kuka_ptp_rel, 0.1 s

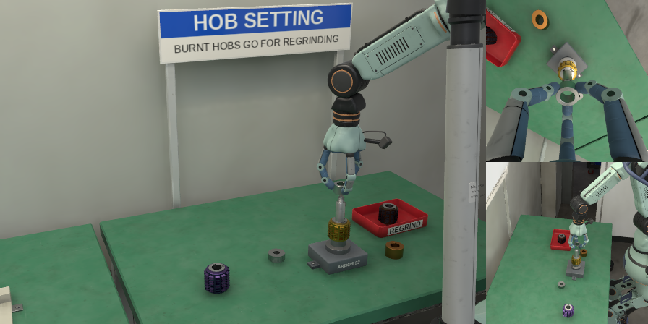R joints -36 3 115 -8 54 -73, 312 223 202, 1 0 -100, -38 92 0, 29, tips 0 -21 147, 20 11 146, -19 12 147. Torso joints 222. Camera -757 784 701, 90 -27 -35, -29 -96 0

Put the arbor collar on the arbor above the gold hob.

PTP_REL {A1 0.08, A2 0.57, A3 0.24, A4 -0.06, A5 -0.79, A6 0.04}
GRIP(14.2)
